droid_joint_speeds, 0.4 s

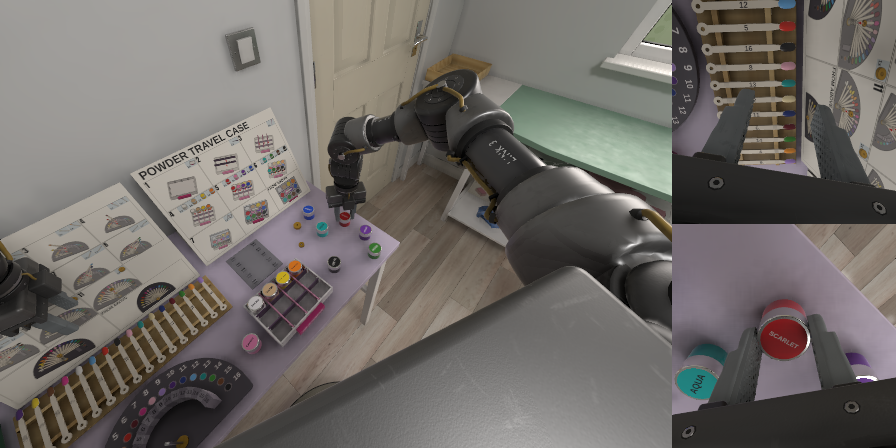R joints 89 23 -125 71 -56 10 -27, 600 -274 35, 0 0 -100, -21 -98 0, 37. L joints 110 48 -123 111 -69 6 -111, 479 363 181, 0 0 -100, 99 16 0, 46. Torso joints 764. Base. Camera 119 -31 674, 57 -25 -78, -41 -91 0

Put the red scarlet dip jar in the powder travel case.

[0.13, 0.05, 0.04, 0.15, -0.10, 0.01, 0.04, 0.74, 0.00, 0.01, 0.00, 0.01, 0.00, 0.00, 0.00, 0.58, 0.000, 0.000, 0.000, 0.000]
